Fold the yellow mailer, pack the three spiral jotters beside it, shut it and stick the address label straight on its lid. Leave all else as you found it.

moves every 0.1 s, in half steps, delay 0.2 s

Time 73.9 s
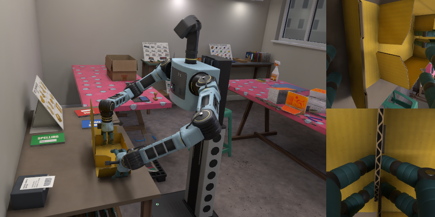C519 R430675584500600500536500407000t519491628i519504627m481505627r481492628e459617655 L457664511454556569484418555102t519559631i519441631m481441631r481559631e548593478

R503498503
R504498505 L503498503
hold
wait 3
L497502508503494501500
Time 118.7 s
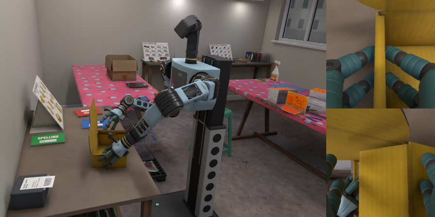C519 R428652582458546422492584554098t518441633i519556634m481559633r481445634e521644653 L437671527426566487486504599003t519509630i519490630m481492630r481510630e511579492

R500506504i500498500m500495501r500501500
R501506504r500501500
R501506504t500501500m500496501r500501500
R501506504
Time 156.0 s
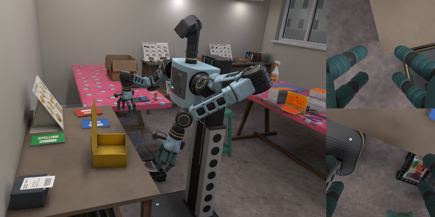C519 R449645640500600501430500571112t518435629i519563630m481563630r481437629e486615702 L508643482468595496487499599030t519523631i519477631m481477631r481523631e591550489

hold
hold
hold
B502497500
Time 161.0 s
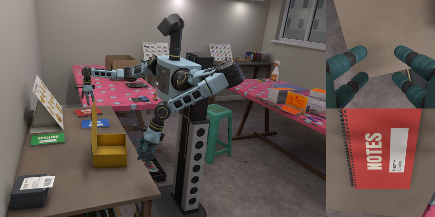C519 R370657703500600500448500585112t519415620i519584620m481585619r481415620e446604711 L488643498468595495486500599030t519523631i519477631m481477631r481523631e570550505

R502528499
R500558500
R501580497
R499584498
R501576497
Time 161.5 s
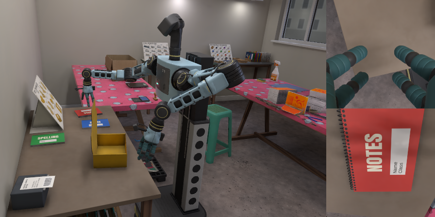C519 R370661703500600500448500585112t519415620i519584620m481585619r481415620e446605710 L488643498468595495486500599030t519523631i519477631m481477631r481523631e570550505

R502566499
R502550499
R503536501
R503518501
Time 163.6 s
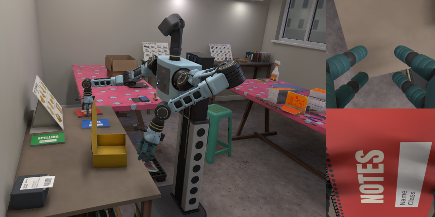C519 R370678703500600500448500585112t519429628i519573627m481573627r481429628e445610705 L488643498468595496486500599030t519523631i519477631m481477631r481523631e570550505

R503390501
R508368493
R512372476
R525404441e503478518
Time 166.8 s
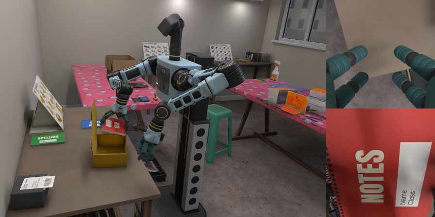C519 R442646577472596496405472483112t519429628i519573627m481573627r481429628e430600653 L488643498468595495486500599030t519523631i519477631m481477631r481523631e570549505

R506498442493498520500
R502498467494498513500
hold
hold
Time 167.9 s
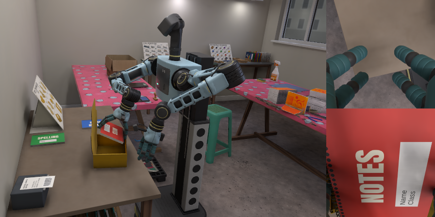C519 R442646562457590492412456484112t519429628i519573627m481573627r481429628e436598636 L488643498468595496486500599030t519523631i519477631m481477631r481523631e570549505

hold
hold
R494510485501500502500
R490524468
R490542468500500496500
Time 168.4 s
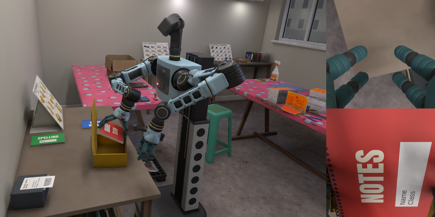C519 R442646562457590492412456484112t519429628i519573627m481573627r481429628e435598637 L488643498468595495486500599030t519523631i519477631m481477631r481523631e570549505

R493554477502500489500
R498560490502500482500
R502560499502500482500
R503560503501500487500
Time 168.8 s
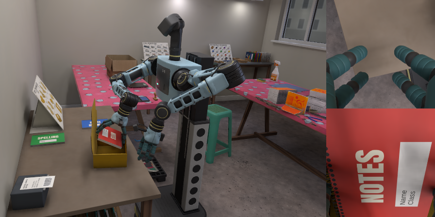C519 R441652557459591493411458484112t519429628i519573627m481573627r481429628e438600633 L488643497468595496486500599030t519523631i519477631m481477631r481523631e570549505

R501560504e511520500
R501556502e510516498
R501546502
R503536501
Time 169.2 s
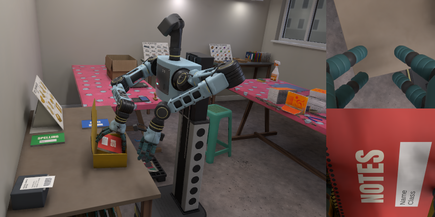C519 R441663557467594495407466484112t519429628i519573627m481573627r481429628e440604633 L488643498468595495486500599030t519523631i519477631m481477631r481523631e570549505

R503526503t500526506i500460508m500461508r500536507
Rt500508503i500487505m500487505r500512504
Rt500499499i500501499m500501499r500499499
R501502502t500497498i500503498m500503498r500497498
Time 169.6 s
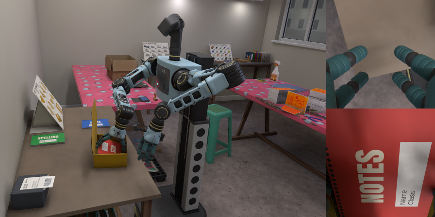C519 R441670556467594495407467484112t519429628i519573627m481573627r481429628e442607633 L488643498468595495486500599030t519523631i519477631m481477631r481523631e570550505

Rt500496498i500505497m500505497r500497498
hold
Rt500498498i500504497m500504497r500498498
Rt500498498i500505497m500505497r500497498
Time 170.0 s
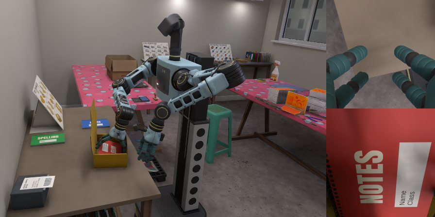C519 R441671557467594495407467484112t519426626i519574626m481574626r481426626e442607633 L488643498468595495486500599030t519523631i519477631m481477631r481523631e570550505

Rt500497498
Rt500497498i500506496m500506496r500496498
Rt500497498i500507496m500507496
Rt500497498r500496498
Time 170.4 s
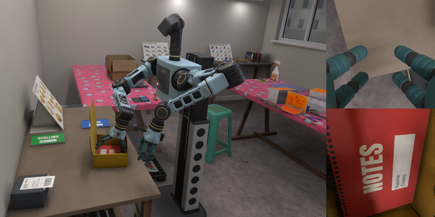C519 R441671556467594495407467484112t519426625i519575625m481575625r481425625e442607633 L488643498468595496486500599030t519523631i519477631m481477631r481523631e570550505

Rt500496498i500508496m500508496
Ri500508495m500508495
Ri500508495m500508495r500496498
Ri500508495m500508495
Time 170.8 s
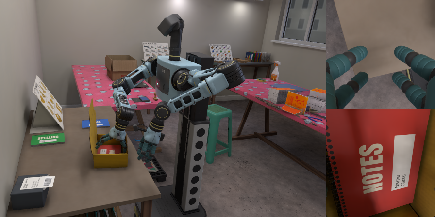C519 R441671556467594495407467483112t519425625i519576625m481576625r481425625e442607633 L488643498468595496486500599030t519523631i519477631m481477631r481523631e570550505

Rt500496498i500509495m500508495
Rm500508495r500496497
R501488502498500505500t500494496i500510494m500510494r500493495
R499472503495500515500t500492496i500511493m500510494r500492495
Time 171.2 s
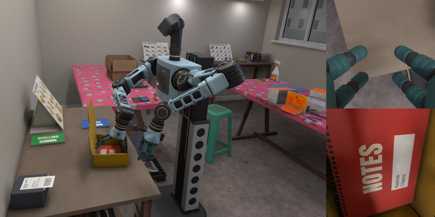C519 R441671556467594495407466483112t519425625i519577624m481577624r481424625e442607633 L488643498468595495486500599030t519523631i519477631m481477631r481523631e570550505

R499452503495500521500t500489493i500514490m500513491r500488492
R499432503497500520500t500490493i500514490m500513491r500489492
R501420502498500516500t500491493i500514490m500513491r500490493
R501414502499500513500t500491493i500515489m500514490r500490492e486462492
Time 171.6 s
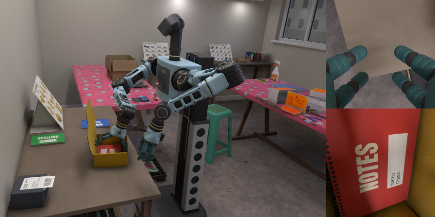C519 R440668556461592493410460484112t519420623i519579623m481579623r481421623e441606633 L488643498468595496486500599030t519523631i519477631m481477631r481523631e570550505

R512412504501500502500m500515489r500489492e486462492
R531408508502500484500t500490493i500516488e487466494
R552418529505500474500t500487491i500520485m500519486r500486490
R567440562t500486490i500521483m500520484r500485489e478484526
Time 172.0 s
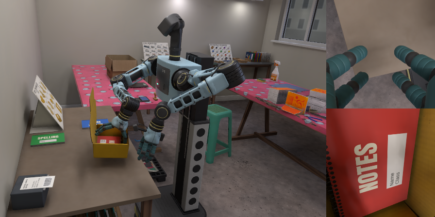C519 R441654557454589492413454485112t519420622i519579623m481579623r481420622e439600633 L488643498468595496486500599030t519523631i519477631m481477631r481523631e570549505

R559468598502504489500t500494496i500503498m500503498r500493495e463474548
R533486620500510494500t500501500i500494504m500494503r500500499e449452569
R504500633499524492500t500503502i500490507m500489508r500502501e446454589
R480506638498538488500t500503502r500502501e455476607
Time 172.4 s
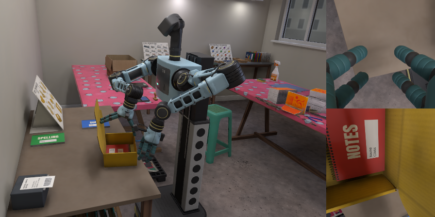C519 R450643565464593492408463484112t519411617i519596612m481596611r481413618e435597637 L488643497468595496486500599030t519523631i519477631m481477631r481523631e570549505

R465510638497550486500t500501501i500496502e467500622
R455512635496556484500i500498501e478510634
R450514633496560484500e491512640
R445516630494560483500e504506650
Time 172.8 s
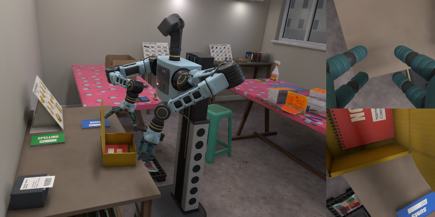C519 R449643587468595495405468502112t519414619i519585619m481585619r481416620e427592654 L488643498468595496486500599030t519523631i519477631m481477631r481523631e570550505

R438516629494560485500e517498650
R430516625494560485500e528490648
R418512610494560485500
R401508589494558485500
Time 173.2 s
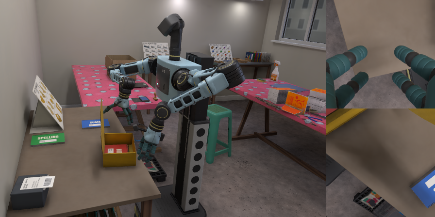C519 R440646608476597501409477535112t519415620i519584620m481585619r481416620e426593679 L488643498468595496486500599030t519523631i519477631m481477631r481523631e570550505

R385504563492558486500
R372502540492558486500
R377500543493558488500
R395502568493558488500
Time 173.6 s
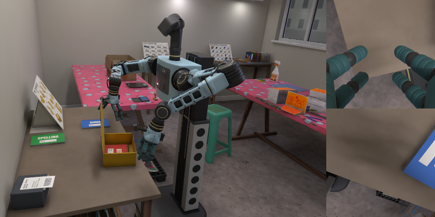C519 R424647624486599503425487565112t519415620i519584620m481585619r481416620e432590698 L488643498468595495486500599030t519523631i519477631m481477631r481523631e570550505

R420506599491556488500
R441512621491554488500
R453520618495542491500
R459530599
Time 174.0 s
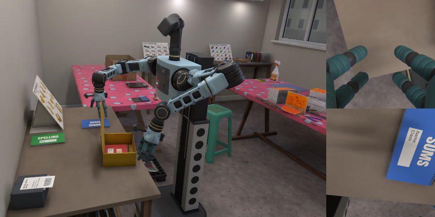C519 R405648634496600502450496587112t519415620i519584620m481585619r481416620e435589705 L488643497468595496486500599030t519523631i519477631m481477631r481523631e570549505

R464536574499510498500
R471536547
R481528529501502502500
hold
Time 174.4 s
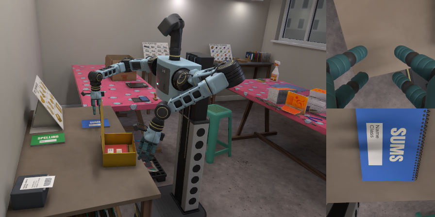C519 R398653652501600499467501594112t519415620i519584620m481585619r481416620e441588714 L488643498468595495486500599030t519523631i519477631m481477631r481523631e570550505

hold
hold
hold
hold
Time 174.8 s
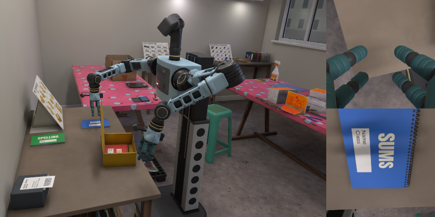C519 R395656655500600500468500595112t519415620i519584620m481585619r481416620e442588714 L488643498468595495486500599030t519523631i519477631m481477631r481523631e570550505

hold
hold
R502498499
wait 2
R502500499
hold
R503500501
R503504501
R503528501
R500556500
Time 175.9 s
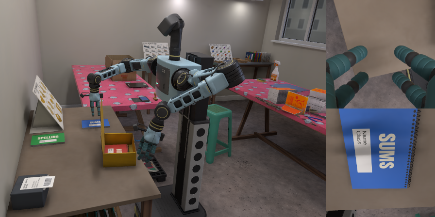C519 R395656655500600500468500595112t519415620i519584620m481585619r481416620e442588714 L488643498468595495486500599030t519523631i519477631m481477631r481523631e570550505

R500578500
R500584500
R502578499
R503566501
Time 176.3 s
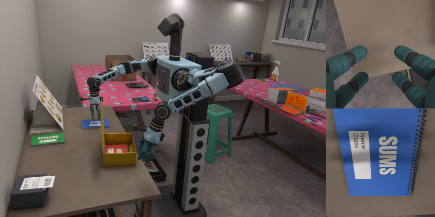C519 R395664655500600500468500595112t519415620i519584620m481585619r481416620e441591713 L488643498468595495486500599030t519523631i519477631m481477631r481523631e570550505

R503550501
R503536501
R502520499
hold
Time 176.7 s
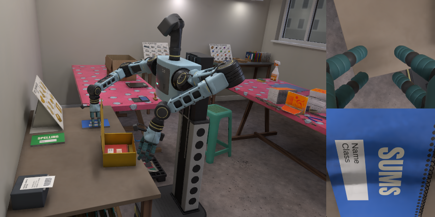C519 R395676655500600500468500595112t519415620i519584620m481585619r481416620e441595710 L488643498468595495486500599030t519523631i519477631m481477631r481523631e570550505

hold
R501500502t500505502i500494504m500494504r500506504
Rt500511507i500488508m500488508r500512508
Rt500511507i500488508m500488508r500512508
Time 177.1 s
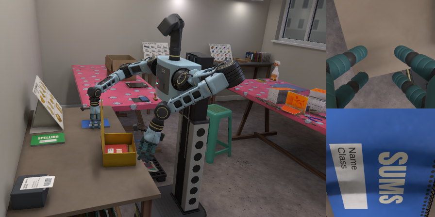C519 R395679655500600500468500595112t519415620i519584620m481585619r481416620e441596710 L488643498468595495486500599030t519523631i519477631m481477631r481523631e570550505

Rt500512508i500488508m500490506r500511507
Rt500513506i500486506m500486506r500514506
Rt500506502i500496502m500486505r500514505
Rt500512504i500481507m500482507r500517506
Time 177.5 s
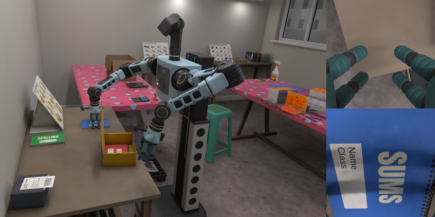C519 R395678655500600500468500595112t519425626i519576626m481576626r481425626e441596710 L488643498468595495486500599030t519523631i519477631m481477631r481523631e570550505

Rt500523507i500461509m500464509r500535508
Rt500534508i500445508m500447508r500552507
Ri500446507
Rm500448507
hold
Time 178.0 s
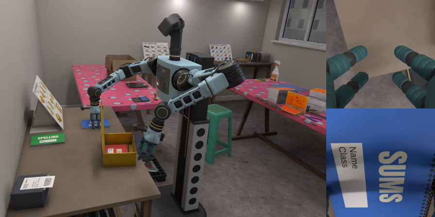C519 R395678655500600500468500595112t519429628i519573627m481573627r481429628e441596710 L488643498468595495486500599030t519523631i519477631m481477631r481523631e570550505

hold
R501490502
R501470502e498482507
R501430502
R503394501
R505372496
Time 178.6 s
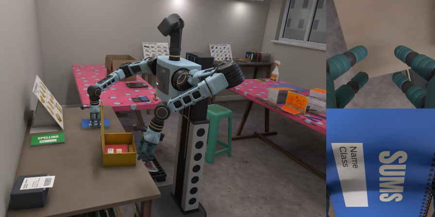C519 R395675655500600500468500595112t519429628i519573627m481573627r481429628e441595710 L488643498468595495486500599030t519523631i519477631m481477631r481523631e570550505

R508372486500496500500
R518398452502480499500
R533430417502462499500
R546456390503444501500e456504442
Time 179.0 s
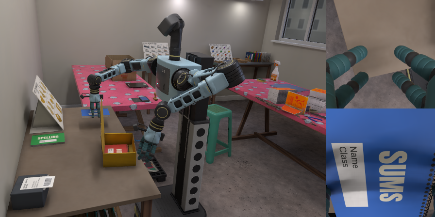C519 R396656653499600500466500594112t519429628i519573627m481573627r481429628e442589714 L488643498468595495486500599030t519523631i519477631m481477631r481523631e570549505

R556470382501432502500
R573482393501426504500
R591488412501424504500
R611494443501424504500
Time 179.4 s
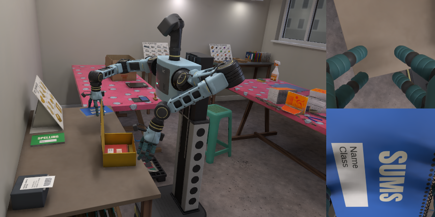C519 R403648636498600501438498578112t519429628i519573627m481573627r481429628e436589706 L488643498468595495486500599030t519523631i519477631m481477631r481523631e570550505

R624496466501424502500
R622498462501424502500
R613496442501424502500
R594494415503426501500e465512415
